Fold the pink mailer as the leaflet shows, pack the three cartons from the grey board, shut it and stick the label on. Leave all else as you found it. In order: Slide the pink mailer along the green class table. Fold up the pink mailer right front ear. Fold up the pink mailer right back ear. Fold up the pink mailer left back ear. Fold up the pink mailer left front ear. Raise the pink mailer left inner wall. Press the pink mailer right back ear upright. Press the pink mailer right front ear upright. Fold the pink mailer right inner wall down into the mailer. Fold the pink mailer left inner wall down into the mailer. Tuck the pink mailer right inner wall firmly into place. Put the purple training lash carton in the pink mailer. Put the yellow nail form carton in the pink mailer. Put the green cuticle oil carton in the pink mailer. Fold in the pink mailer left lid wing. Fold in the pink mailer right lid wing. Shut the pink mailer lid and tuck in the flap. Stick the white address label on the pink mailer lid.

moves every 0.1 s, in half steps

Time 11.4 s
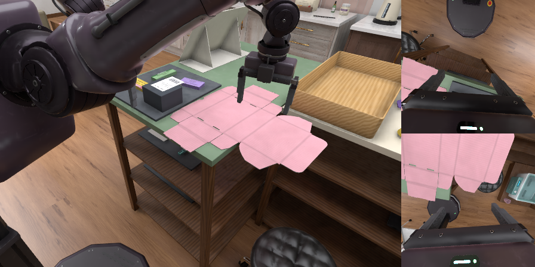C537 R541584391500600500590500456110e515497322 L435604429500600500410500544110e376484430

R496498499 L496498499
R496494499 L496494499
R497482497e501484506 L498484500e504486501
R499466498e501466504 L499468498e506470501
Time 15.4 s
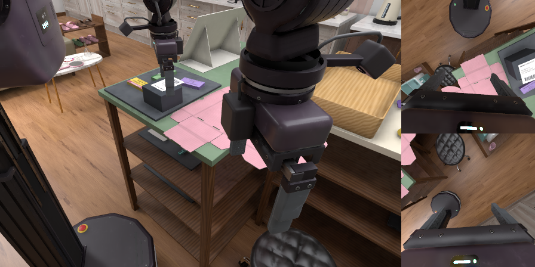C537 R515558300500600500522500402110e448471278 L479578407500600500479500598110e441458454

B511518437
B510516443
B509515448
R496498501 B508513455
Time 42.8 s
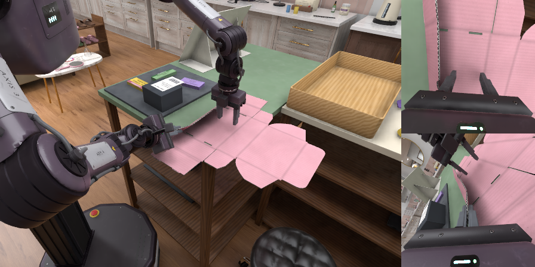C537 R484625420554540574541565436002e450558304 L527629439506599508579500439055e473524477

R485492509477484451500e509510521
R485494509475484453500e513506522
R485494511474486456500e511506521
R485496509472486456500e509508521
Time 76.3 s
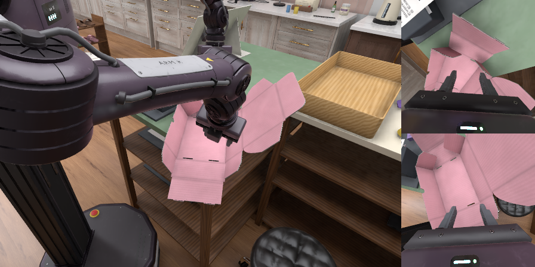C537 R516609385501584554589523462055e464526298 L513601454499597474598506519054e454507512

R577524461536508511500 L498548440500558484500e538510462
R583524473527506509500 L496578448500524492500e537528458
R586524486515502508460e550514572 L498596458
R584524494506498508461e564498602 L498598465500500500500
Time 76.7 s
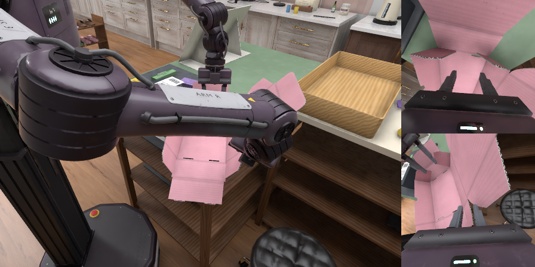C537 R535614380497573568586537465017e468531306 L513619443500597475600500500054e461513503

R575518498503498505500e558494609 L497578477
R563514497501500502500e544502607 L495554488
R555508495501500502500e533512611 L496540493
R532504497e517516582 L495530495
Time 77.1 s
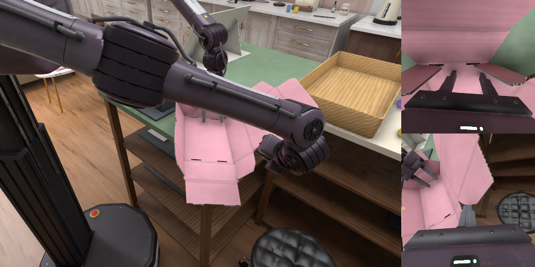C537 R549618379493571570585541467000e478531328 L513632440499597474600501500054e465520497

R508498500e505512538 L497520497
L499512498
R494498499 L496514499
hold
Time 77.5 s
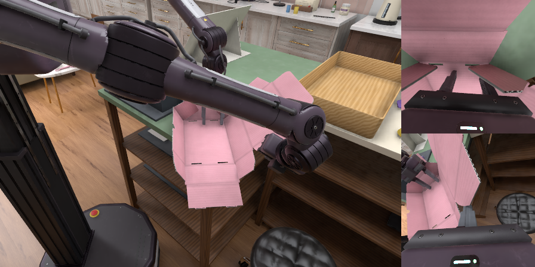C537 R549617379493571570585540467000e479531332 L513633440500597474600500500054e465522496

hold
hold
hold
R497500489 L496498499
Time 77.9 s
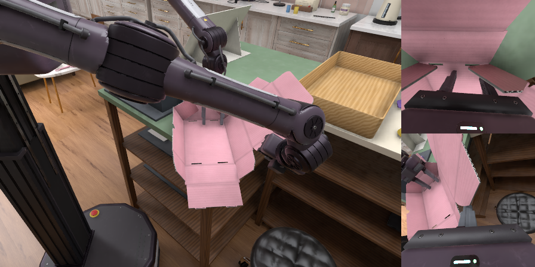C537 R549618379493572570585540467000e479532332 L513633440500597475600500500054e465522496

R497502479 L493480496500498500497
R498500475 L482454481500494500500
R494498476 L465434465500488498494
L448430460507488489500
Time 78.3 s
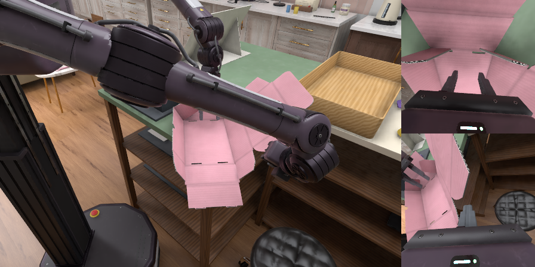C537 R550619374493572570585540466000e478532331 L508623434503597476600498506048e463518499

R491496496 L437430462513492482500
L432430465516496477500
L430438468519496474496e510466486
L421462468522496470500e527474457
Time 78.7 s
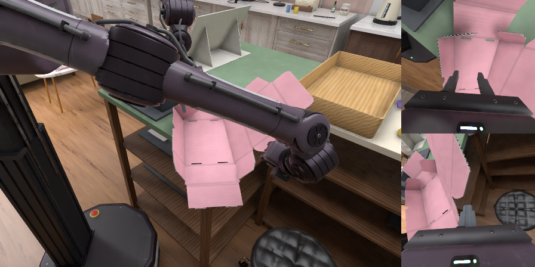C537 R550619374493572570585540466000e478532331 L493609427522597489597478509044e462511501

L413490468523496466500
L414516471522496462500
L426534476517496465500
L465544483508498477500e530534404
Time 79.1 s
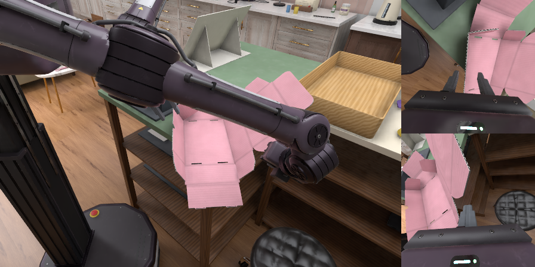C537 R550619374493571570585540466000e478532331 L477614420546589502588454506044e473516479

L505548495502500492497e509514465
L523550506e495514503
L523546508500498500460
L513528505500500500460
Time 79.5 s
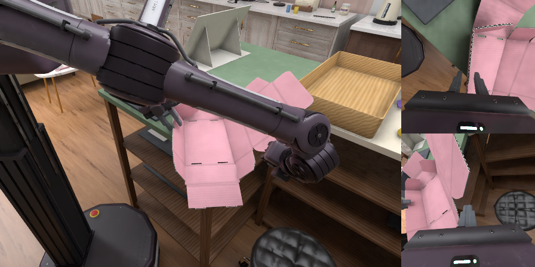C537 R550619374493572570585541466000e478532331 L482624421548588504587452506021e474520475

L502508500500500500472
L498498500500500500500
hold
hold
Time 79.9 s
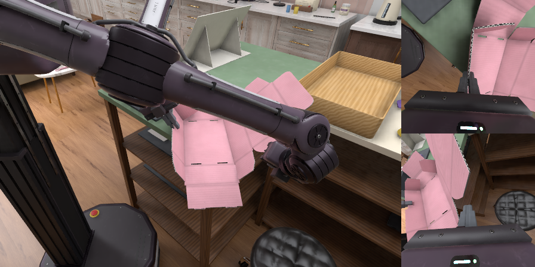C537 R550619374493571570585540466000e478532331 L482624421548588504587452506003e474520475

hold
hold
hold
hold
R491496502
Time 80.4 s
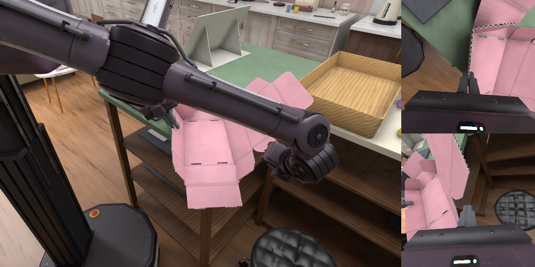C537 R550619374493572570585540466000e478532331 L482624421548588503587452506003e474520475

R489496502
R491496502
hold
hold
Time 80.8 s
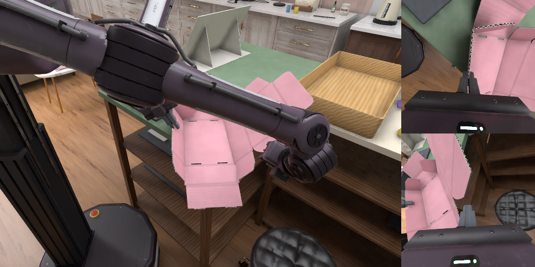C537 R549618374493572570585540466000e478532330 L482624421548588503587452506003e474520475

L502498517500502500500
L509498531500504500500
L513498538500504500500e486488556
L513500540500504500500e478500567
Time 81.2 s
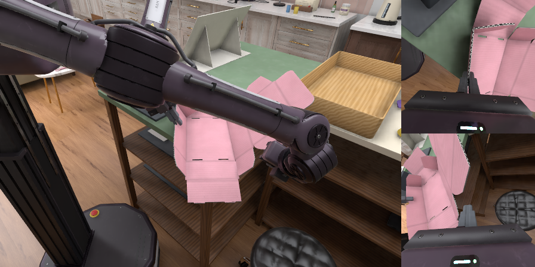C537 R549619374493571570585540466000e478532330 L484624427548588502588452503003e472518483

L513500538500504500500e473504568
L513498538500504500500e470502565
L513498538e467506560
L512498534500502500527e468504554
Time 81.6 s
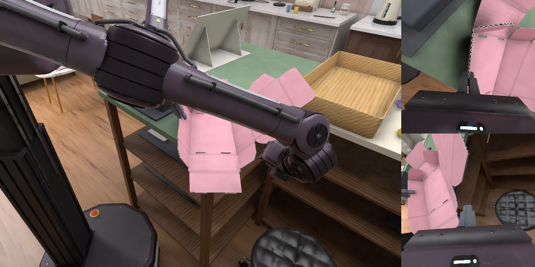C537 R549619374493572570585540466000e478532330 L488624435548588500588452501003e465519497

L507500520e480502530
hold
hold
hold
